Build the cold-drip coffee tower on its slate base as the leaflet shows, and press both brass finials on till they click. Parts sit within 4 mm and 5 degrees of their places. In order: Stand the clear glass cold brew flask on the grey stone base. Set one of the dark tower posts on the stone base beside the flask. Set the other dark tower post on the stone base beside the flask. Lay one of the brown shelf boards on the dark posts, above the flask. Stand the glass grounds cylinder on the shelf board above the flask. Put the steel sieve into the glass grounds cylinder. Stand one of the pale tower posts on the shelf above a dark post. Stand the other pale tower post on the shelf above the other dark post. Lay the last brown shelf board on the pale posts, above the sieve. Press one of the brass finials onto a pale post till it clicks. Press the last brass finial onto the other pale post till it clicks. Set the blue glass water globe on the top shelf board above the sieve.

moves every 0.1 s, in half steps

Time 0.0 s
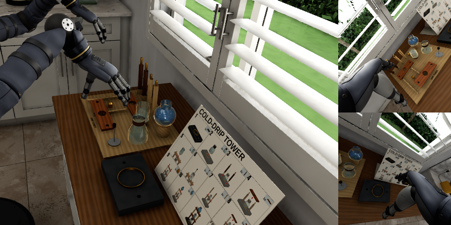C533 R465612441500600500600500504096t515488623i521606624m504606625r487607622l472604602e410592370 L427613553500600500400500496096t515512623i521394624m504394625r487393622l472396602e351614588

hold
B501500495
B505500482
R500500498 L502500498 B509500464
R503502494 B513499448
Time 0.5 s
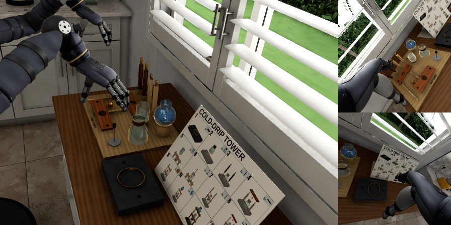C533 R466611431500600500600500497096t515488623i521606624m504606625r487607622l472604602e407592366 L437613545500600500400500503096t515512623i521394624m504394625r487393622l472396602e359614586

L505500493 B515499437
R501502494 B516499433
L500498498 B516499435
B515499440
B513499451
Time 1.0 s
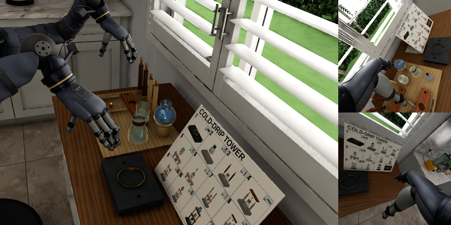C533 R466612393500600500596500473096t515488623i521606624m504606625r487607622l472604602e392592345 L464613512500600500403500526096t515512623i521394624m504394625r487393622l472396602e399614570

B509500466
R498498502 L496500502 B504500485
R499496506 L495500507
hold
hold
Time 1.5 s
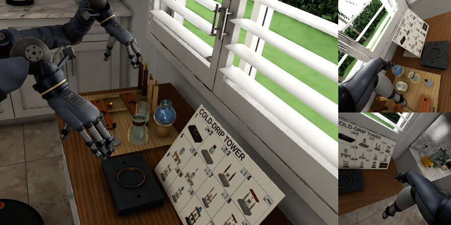C533 R464611388500600500595500470096t515488623i521606624m504606625r487607622l472604602e388592340 L467613507500600500405500530096t515512623i521394624m504394625r487393622l472396602e408614565

R502502498 L502500498
hold
hold
hold
hold
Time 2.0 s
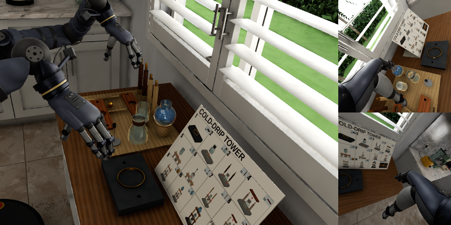C533 R465612388500600500595500469096t515488623i521606624m504606625r487607622l472604602e388592341 L467613507500600500405500530096t515512623i521394624m504394625r487393622l472396602e407614565

hold
hold
hold
Li501500500r500516501l500505502
Li502500500m501500500r500544493l502529507
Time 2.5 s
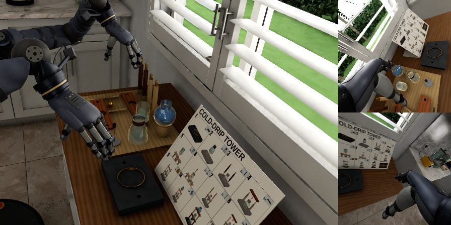C533 R465612388500600500595500469096t515488623i521606624m504606625r487607622l472604602e388592341 L468613506500600500405500530096t515512623i522394624m504394625r487404623l472400604e407614565

Li502500500m502500500r502561465l506557491
Lr503546448l507557463
Lr502518459l505531453
Lr501503483l500506470
Ll500499489
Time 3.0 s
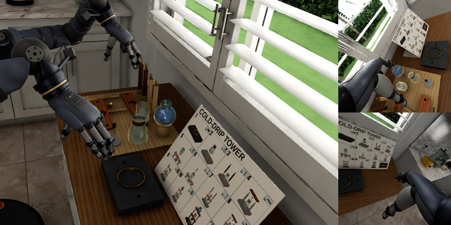C533 R465612388500600500595500469096t515488623i521606624m504606625r487607622l472604602e388592341 L468613506500600500405500530096t515512623i523394624m506394625r490460571l478461562e407614565

Lt500498501i500504501m500502500r500500495l500499496
R493508489503494494500 L506510497t500489501i500514501m500511500
R483516476508488485500 L512524495500502500500t500489501m500512500
R476520466514484478500 L517540490500504500500t500494500i501504500m500510500
R474520465518482476500 L523550487500506500500t500495500i501501500
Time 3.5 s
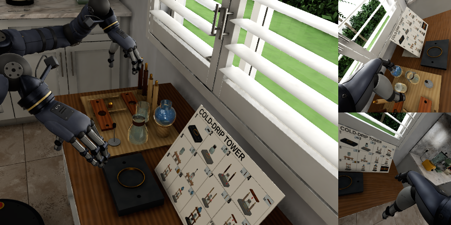C533 R462615383512599507597490478096t515488623i521606624m504606625r487607622l472604602e381598332 L470619505500600500405500532080t515502624i524406626m506407625r490460566l478460559e407615566

R474520469517480474500 L531562489500508500500t500492501i500504500m500503500
R479520472515478474500 L535570488500510500500t500497500i500501500m500501500
R481520474515478474500 L537576486500512500500
R481518472517480472500 L537576486500512498500i500499500
R481520470517480472500 L535576486500510498500
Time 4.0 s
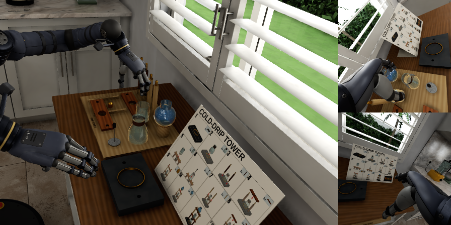C533 R457620376533591526595468494096t515488623i521606624m504606625r487607622l472604602e362611317 L480639502500600500409500541075t515498624i524408626m506408625r490460566l478460559e406621565

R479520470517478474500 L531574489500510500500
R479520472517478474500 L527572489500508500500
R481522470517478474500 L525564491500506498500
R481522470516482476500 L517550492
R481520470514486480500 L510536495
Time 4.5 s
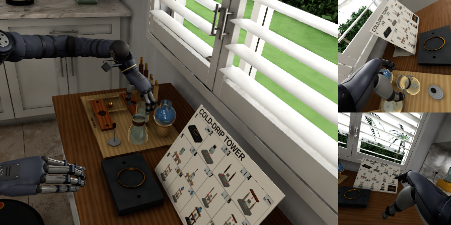C533 R452625369545577545585447505096t515488623i521606624m504606625r487607622l472604602e341619311 L486655499500600500411500546075t515498624i524408626m506408625r490460566l478460559e408627563

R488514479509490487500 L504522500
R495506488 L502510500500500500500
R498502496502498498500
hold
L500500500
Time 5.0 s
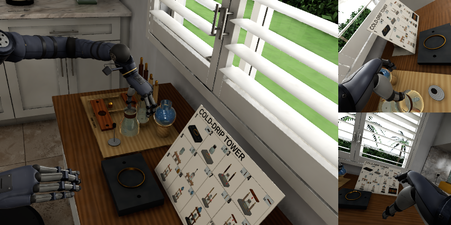C533 R451626367547573549582443506096t515488623i521606624m504606625r487607622l472604602e336621310 L487658499500600500411500546075t515498624i524408626m506408625r490460566l478460559e408628562

hold
hold
L489500513500504500500
L479498526500510500500
L468498540500518500500
L461498544500522500500
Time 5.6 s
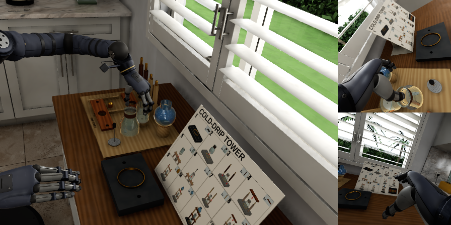C533 R451626367547573549582443506096t515488623i521606624m504606625r487607622l472604602e336621310 L483658504500600500415500553075t515498624i524408626m506408625r490460566l478460559e402624567

L466498540500518500500
L475498529500512500500
L486500516
L493500507500504502500
hold
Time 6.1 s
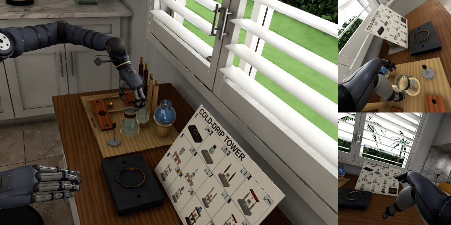C533 R451626367547573549582443506096t515488623i521606624m504606625r487607622l472604602e336621310 L477657511500600500421500561075t515498624i524408626m506408625r490460566l478460559e395616573

L500500502500500500500
hold
L500500500
hold
hold
L500524500t500495500i500503500m500504500
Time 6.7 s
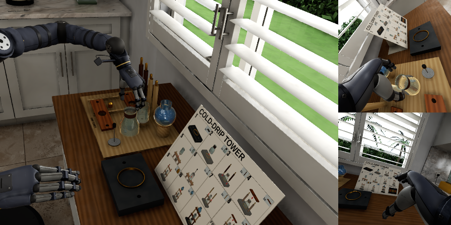C533 R451626367547573549582443506096t515488623i521606624m504606625r487607622l472604602e336621310 L477657511500600500421500561075t515498624i524408626m506408625r490460566l478460559e395616573

L500548502498500500500t500494500i500504500m500505500
L500554502t500494500i500504500m500505500
L500544502t499495500i500504500m501505500
L498530500t499495500i500504500m501505500
R500500500 L498520498t500495500i500504500m500505500
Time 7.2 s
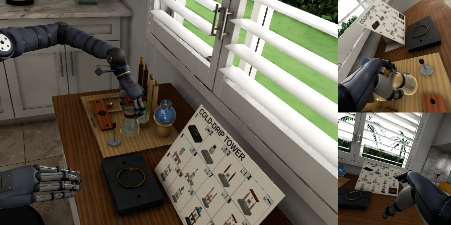C533 R451626367547573549582443506096t515488623i521606624m504606625r487607622l472604602e336621310 L477669511500600499421500561059t515490624i524415626m507416625r490460566l478460559e394618573

L500512500t500496500i500505500m500505500
L500504500t500496500i500505500m500505500
Lt500496500i500505500m500505500
Lt500496500i500505500m500505500
Lt500496500i500505500m500505500
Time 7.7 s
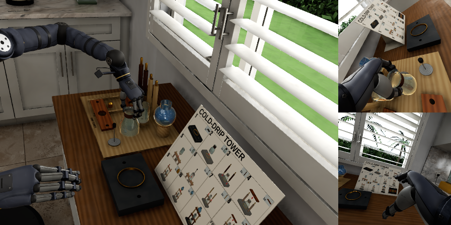C533 R451626367547573549582443506096t515488623i521606624m504606625r487607622l472604602e336621310 L477670511500600500421500561046t515483624i524422626m506423625r490460566l478460559e394618573

Lt500496500i500505500m500500499
Lt500501500i500506500m500499500
Lt500497499i500502499m500503499
Lt501488498i499505499m500507499r500500498l501500498
Lt502480496i499508498m500510497r500500497
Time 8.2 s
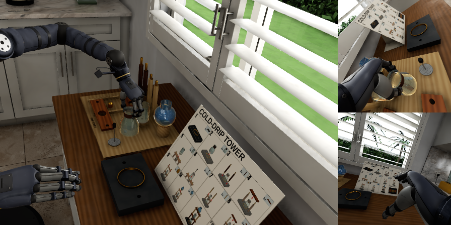C533 R451626367547573549582443506096t515488623i521606624m504606625r487607622l472604602e336621310 L477670511500600500421500561042t515482624i524426625m506425625r490460565l479460558e394618573

Lt502479496i499509498m500510497r500500497l501500497
Li499510498r500500497
L500494500r500500497l500500498
L500488500t501480496r500500497l500500498
L500476500r500500497l500500498
L500470500
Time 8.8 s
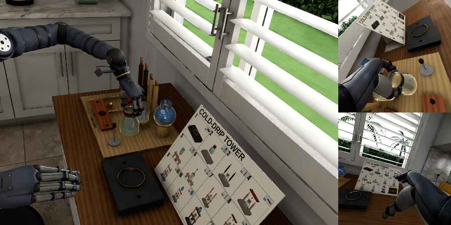C533 R451626367547573549582443506096t515488623i521606624m504606625r487607622l472604602e336621310 L477668511500600500421500561041t515482624i524426625m507426625r490460560l479460554e394617573

L500470500r500499497l500499498
L500474498
L500482500
L500492500r500499499l500499498
hold
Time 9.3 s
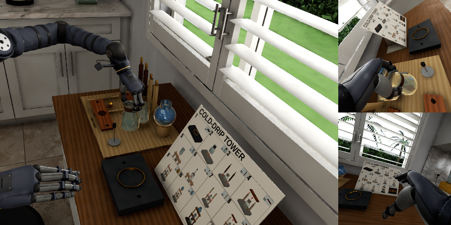C533 R451626367547573549582443506096t515488623i521606624m504606625r487607622l472604602e336621310 L477663511500600500421500561041t515482624i524426625m507426625r490459557l478459552e394616573

hold
Lr499499499
hold
hold
L505486489
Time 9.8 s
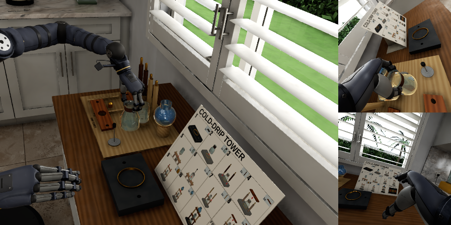C533 R451626367547573549582443506096t515488623i521606624m504606625r487607622l472604602e336621310 L477663511500600500421500561041t515482624i524426625m507426625r490458556l478458551e394617573

L514474476
L529474455e547540469
L543480435e565556451
L551488418e579556433
L555494410e580550423
